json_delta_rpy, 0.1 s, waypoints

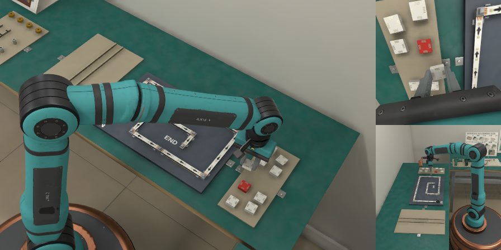R 425 -504 45, 0 0 -100, 14 99 0, 29. Camera -392 -541 1179, 60 18 -78, 36 -93 7

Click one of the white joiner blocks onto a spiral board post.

{"arm": {"position": {"x": 29.3, "y": 58.1, "z": 12.7}, "rotation": {"roll": 0.1, "pitch": 0.1, "yaw": 0.0}, "grip": 0.00}}
